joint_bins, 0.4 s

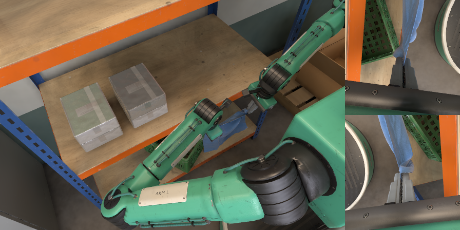R joints 85 30 -109 129 60 -70 16, 408 -44 576, 18 17 -97, 98 -1 18, 2. L joints 43 51 -63 136 55 -89 -15, 406 162 579, 17 -18 -97, -98 -2 -17, 2. Torso joints 345. Camera 5 480 1412, 54 -23 -81, -49 -87 -7

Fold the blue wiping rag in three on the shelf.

129 128 129 128 130 127 128 1 129 128 129 129 129 127 128 0 128
